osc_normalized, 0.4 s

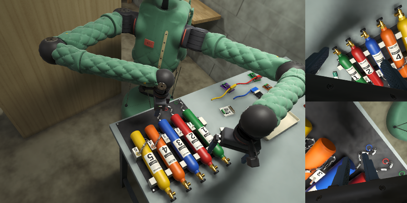R 618 134 83, 1 0 -100, -96 -28 -1, 27. L 826 426 222, 0 0 -100, 0 -100 0, 110. Camera 1208 184 832, -65 -8 -76, -26 96 12

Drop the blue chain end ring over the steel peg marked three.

[-0.177, -0.034, -0.058, 0.001, 0.000, -0.139, 0.51, 0.000, 0.000, 0.000, 0.000, 0.000, 0.000, -1.00]
